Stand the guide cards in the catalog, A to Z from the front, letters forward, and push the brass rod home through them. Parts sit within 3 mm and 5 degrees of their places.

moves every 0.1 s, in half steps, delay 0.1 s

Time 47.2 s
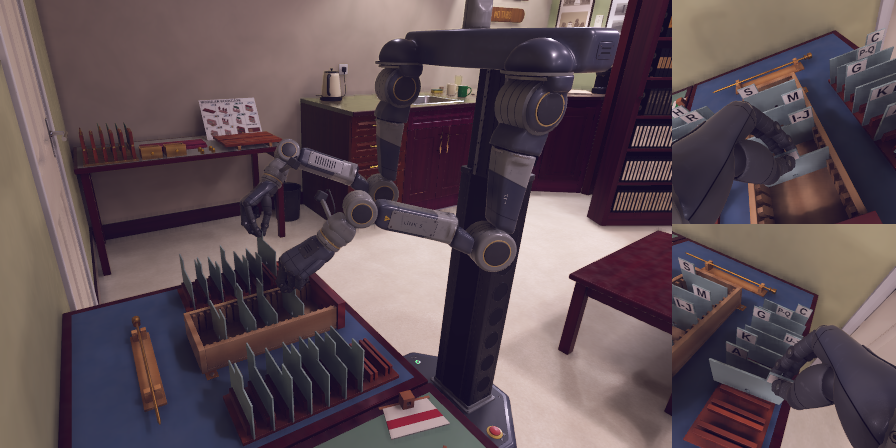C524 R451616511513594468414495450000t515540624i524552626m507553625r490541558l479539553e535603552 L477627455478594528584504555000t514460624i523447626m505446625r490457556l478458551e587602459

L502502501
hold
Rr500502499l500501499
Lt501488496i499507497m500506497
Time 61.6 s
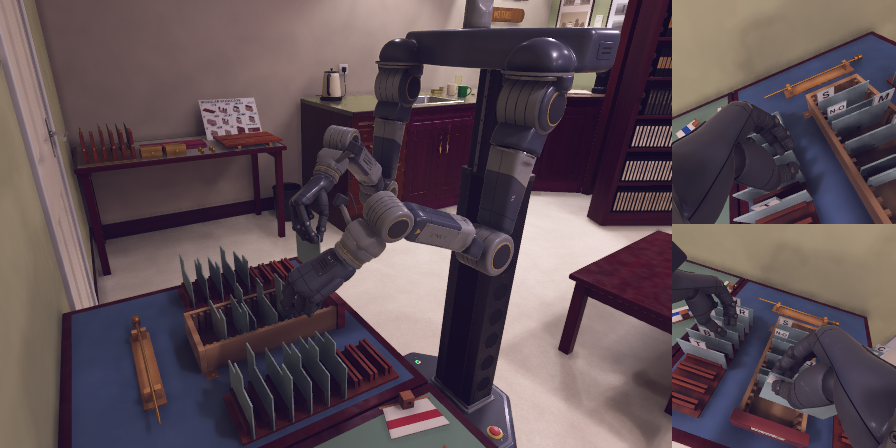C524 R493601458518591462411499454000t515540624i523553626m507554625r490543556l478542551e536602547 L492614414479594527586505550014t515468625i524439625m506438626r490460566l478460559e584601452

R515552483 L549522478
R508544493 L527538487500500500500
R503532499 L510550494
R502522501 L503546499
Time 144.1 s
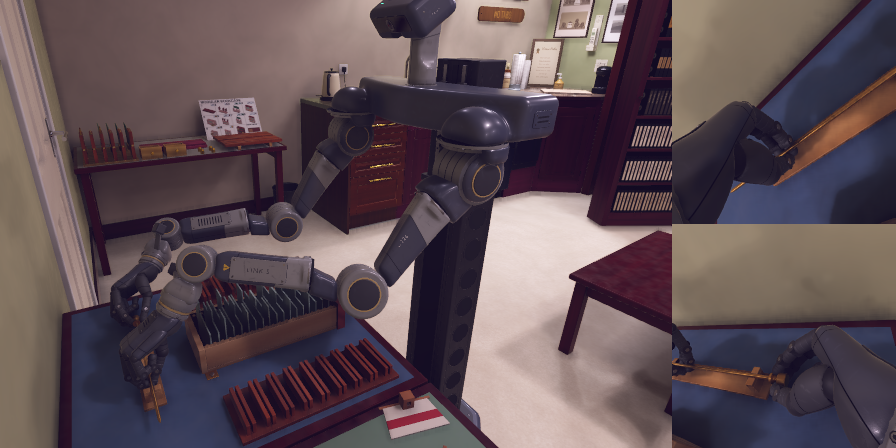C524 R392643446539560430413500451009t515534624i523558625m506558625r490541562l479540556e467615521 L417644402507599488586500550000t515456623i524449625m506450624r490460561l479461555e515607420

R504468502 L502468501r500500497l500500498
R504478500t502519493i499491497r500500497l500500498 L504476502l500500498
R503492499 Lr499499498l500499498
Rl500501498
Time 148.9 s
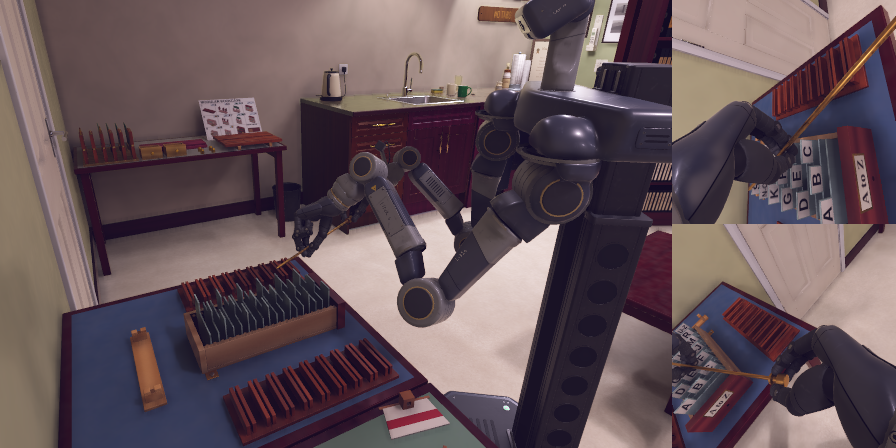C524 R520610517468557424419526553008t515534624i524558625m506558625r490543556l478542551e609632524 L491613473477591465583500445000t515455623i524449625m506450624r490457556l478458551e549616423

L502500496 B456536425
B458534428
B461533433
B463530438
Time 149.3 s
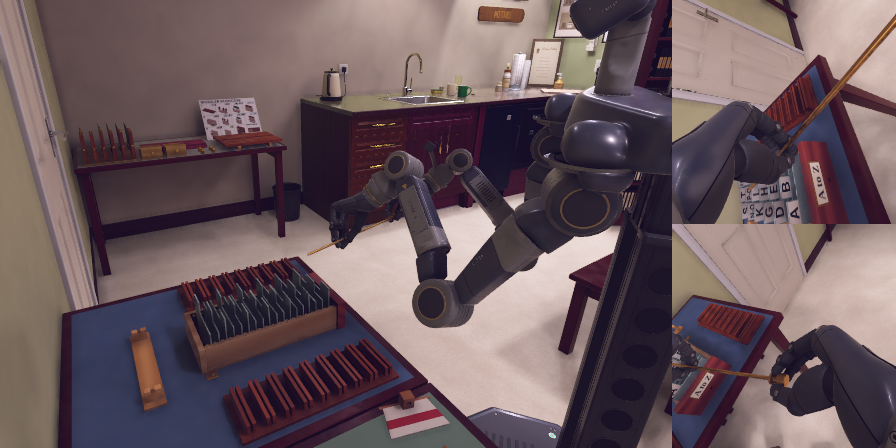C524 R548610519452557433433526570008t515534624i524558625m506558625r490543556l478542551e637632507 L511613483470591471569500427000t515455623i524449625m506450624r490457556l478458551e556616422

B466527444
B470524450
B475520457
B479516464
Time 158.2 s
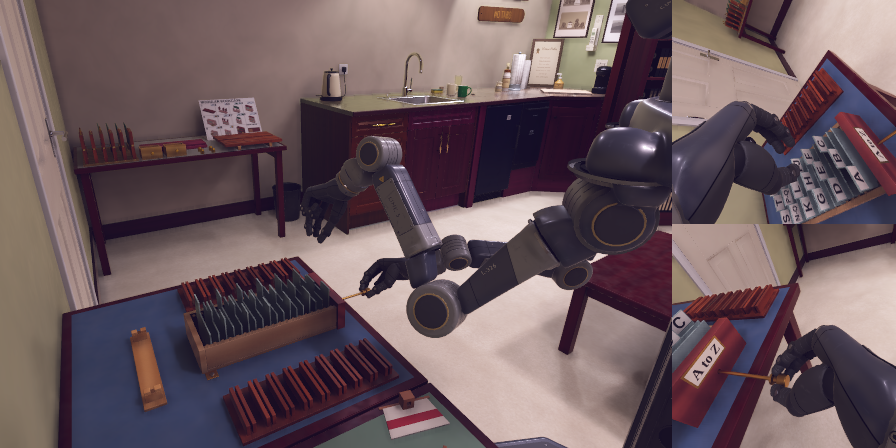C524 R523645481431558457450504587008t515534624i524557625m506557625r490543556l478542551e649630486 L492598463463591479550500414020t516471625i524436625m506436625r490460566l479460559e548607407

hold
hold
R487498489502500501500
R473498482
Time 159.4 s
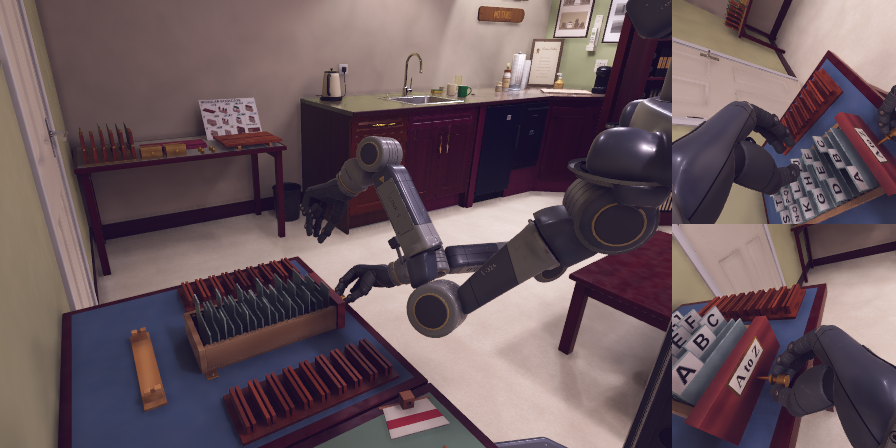C524 R504645470430559460450500587008t515534624i524557625m506557625r490543556l478542551e630623485 L492598463463591479550500414020t516471625i524436625m506436625r490460566l479460559e548608407

R482498487t504522491
R493498492
hold
hold
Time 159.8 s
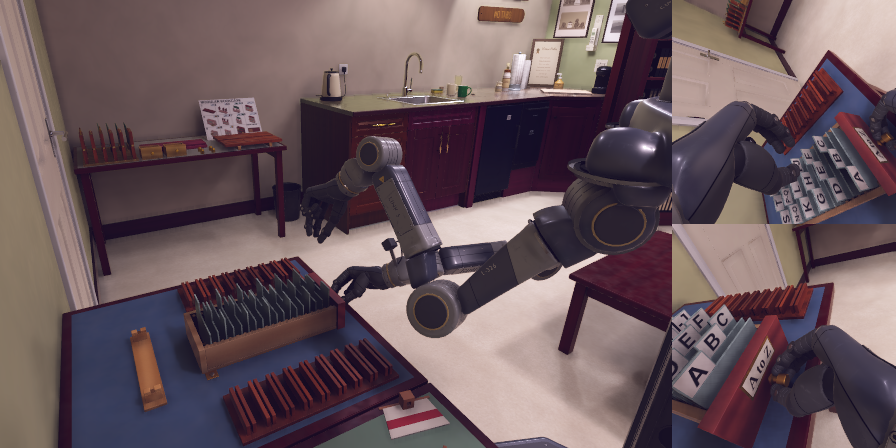C524 R503645469430559460450500587008t515534624i524557625m506557625r490543556l478542551e628622484 L492598463463591479550500414020t516471625i524436625m506436625r490460566l479460559e548608407

R498500499t503517494i499494498m500492496
R500500500t501506499i500498500m500497499
Rt500499500i500501500m500501500
R502500501t500498500i500502500m500502500
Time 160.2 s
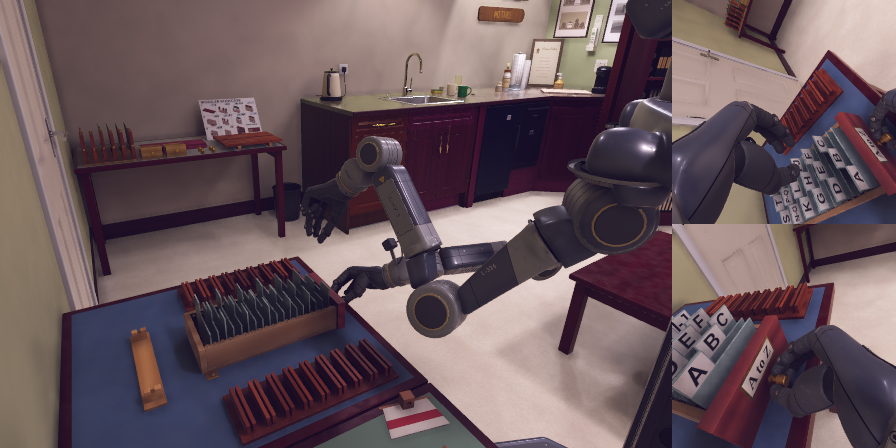C524 R503645469430559460450500587011t515532624i524558625m506559625r490543556l478542551e628622485 L492598462463591479550500414020t516471625i524436625m506436625r490460566l479460559e548608407

R513500506t500498500i500504500m500503500e508504511
R527500513t500497500i500505500m500504500
R537500516t500493500i500509500m500508500r500498504l500498504
R538498510t500495500i500508500r500499504l500499503
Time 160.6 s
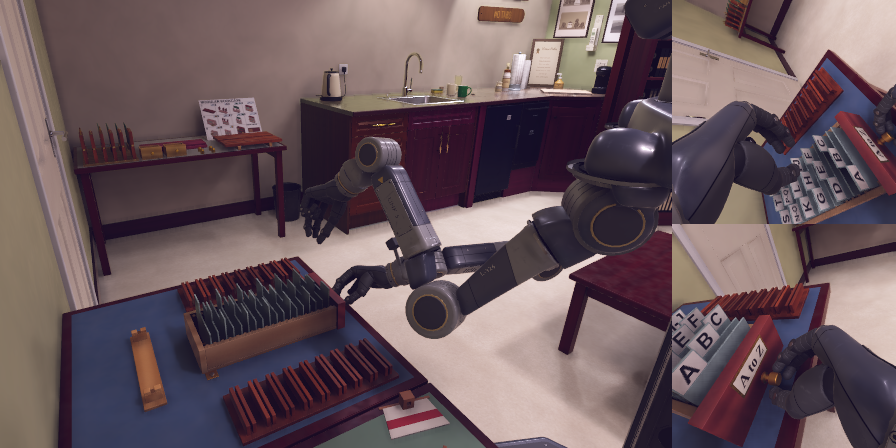C524 R507646471430559460450500586020t515529624i524564625m506564625r490542557l478541552e633624486 L492598462464591479550500414020t516471625i524436625m506436625r490460566l479460559e548608407

R529502490i500504500r500498507l501498505
R520504474l501500503
R504502473r500500503l500500503
R490500479r500500502l500500502
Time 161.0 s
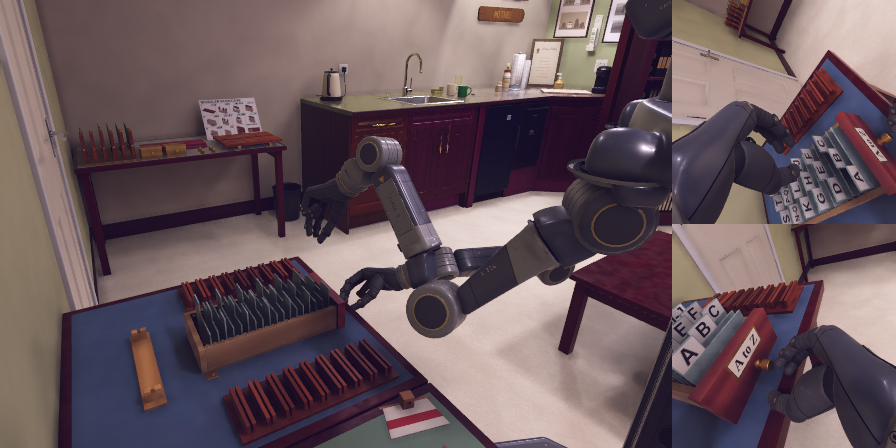C524 R511646468430559460450500587027t515526624i524567625m506568625r490541564l478540557e636626485 L492598462463591479550500414020t516471625i524436625m506436625r490460566l479460559e548608407

R487498487r500500502
R487498487l500500501
R488500488r500500501l500500501
Ri501503501r500500501
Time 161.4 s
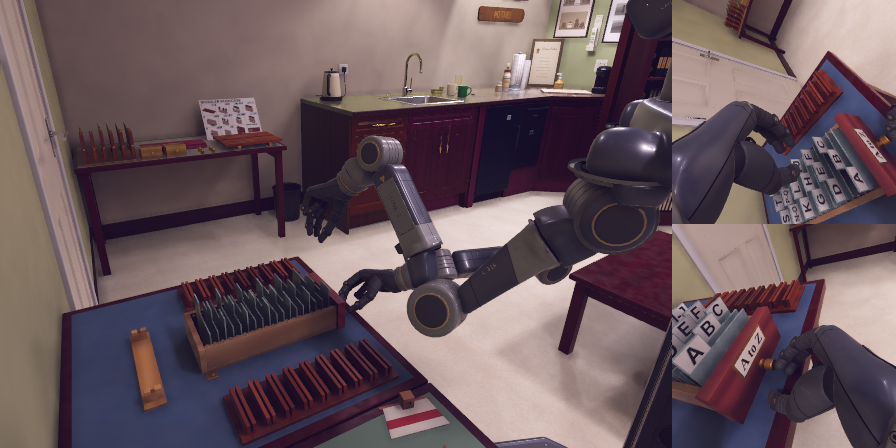C524 R510646467430559461451500587026t515526624i523565624m506568625r490540565l478540558e634625484 L493598463463591479550500413020t516471625i524436625m506436625r490460566l479460559e548608407

Ri501504502
Ri502505502
R495500488l501499501
R504500496i502506502
R518498504i502506502
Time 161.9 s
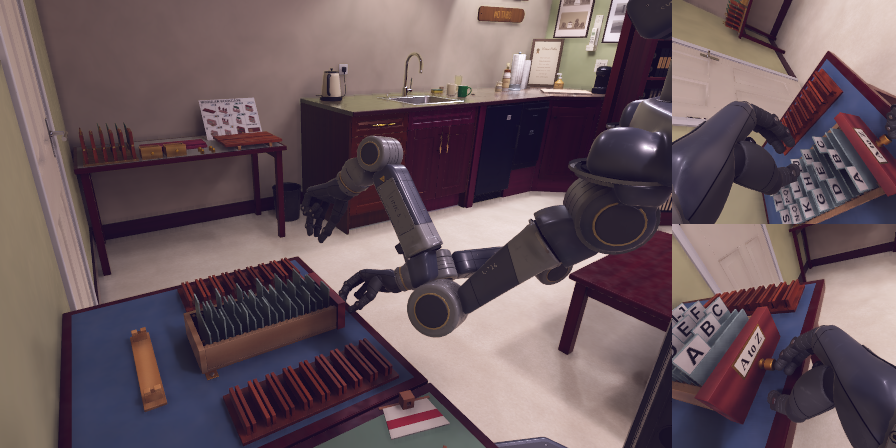C524 R510646467430559460451500587027t515526624i524568625m506568625r490540566l479539560e635626484 L492598463463591479550500414020t516471625i524436625m506436625r490460566l479460559e548608407

R546494525
R576490545500500500500i500499500
R589478551i499497499
R584470546
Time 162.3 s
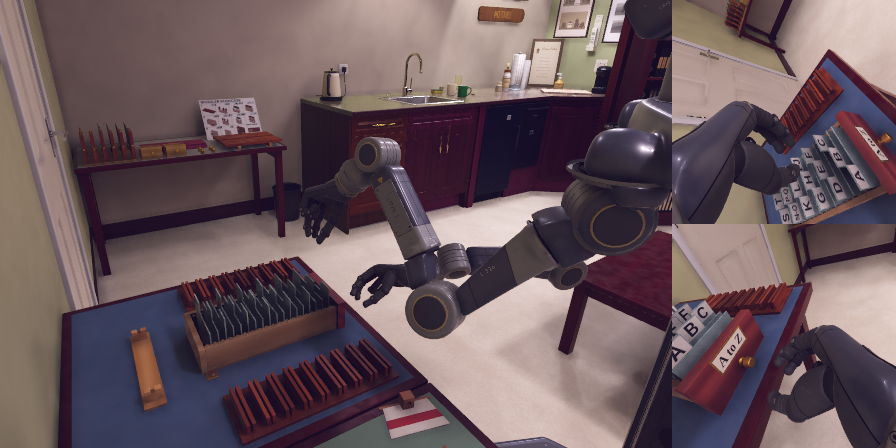C524 R524644475430559460450500587028t515526624i524570626m506568625r490540566l479539560e650630484 L492598462463591479550500414020t516471625i524436625m506436625r490460566l479460559e548608407

R564476534
R540484522
R519492512
hold
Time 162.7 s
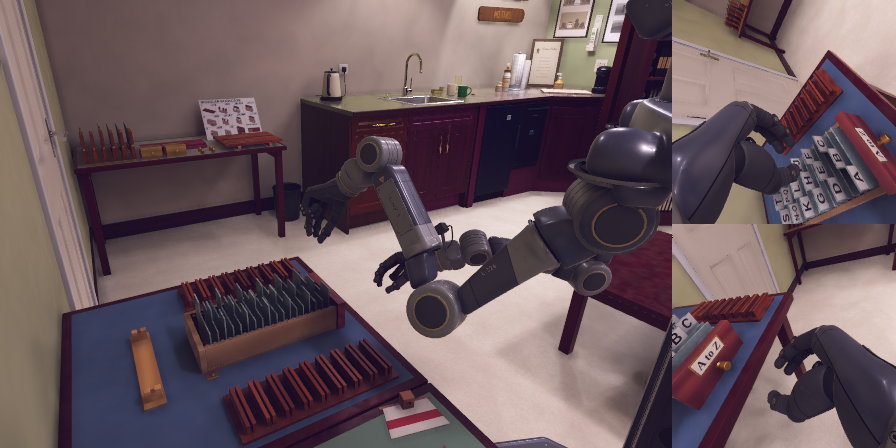C524 R534640481430559460450500587028t515526624i524569626m506568625r490540566l479539560e659632482 L492598462463591479550500414020t516471625i524436625m506436625r490460566l479460559e548608407

R502498501
hold
hold
R503500499
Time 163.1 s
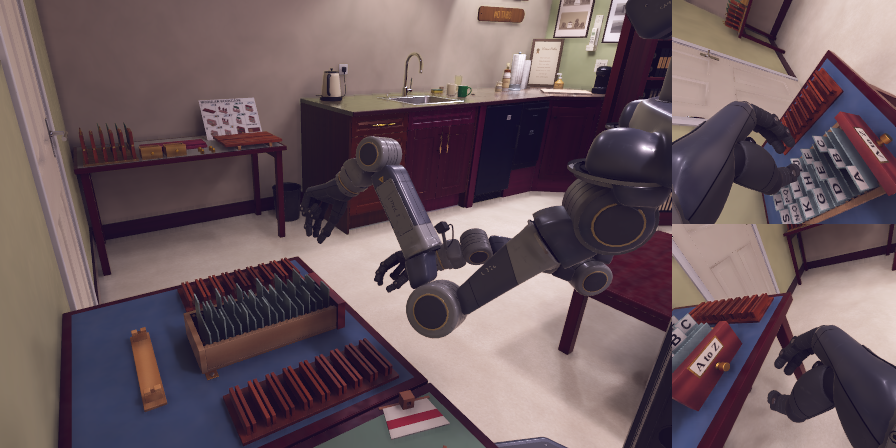C524 R534640481430559460450500587028t515526624i524569626m506568625r490540566l479539560e659632482 L492598463463591479550500414020t516471625i524436625m506436625r490460566l479460559e548608407

hold
hold
hold
hold
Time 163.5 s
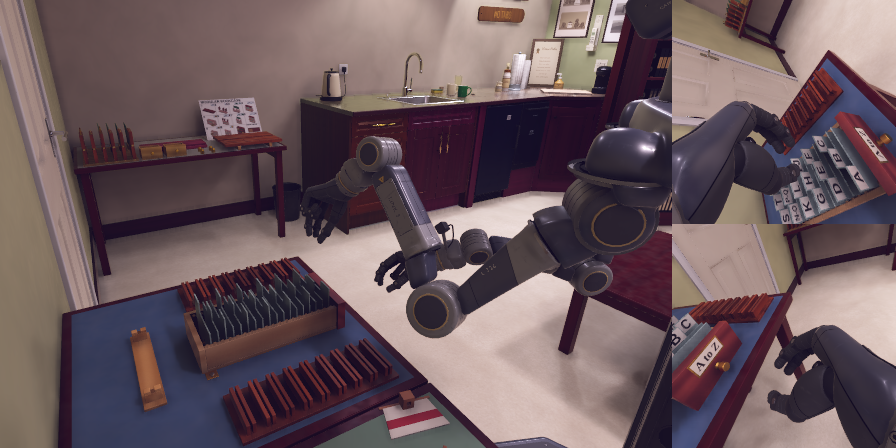C524 R534640481430559460450500587028t515526624i524569626m506568625r490540566l479539560e659632482 L492598463463591479550500414020t516471625i524436625m506436625r490460566l479460559e548608407

done
